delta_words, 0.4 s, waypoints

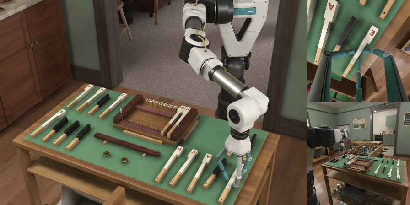R 249 1042 1094, -2 100 2, 88 3 -48, 31, tips 0 -22 199, 19 11 199, -19 11 199. Base. Camera 1072, -1 54 84, 100 3 0

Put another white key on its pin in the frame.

R down 5 tipaway 0 close 15t500508499i491495499m509495498 B500499501
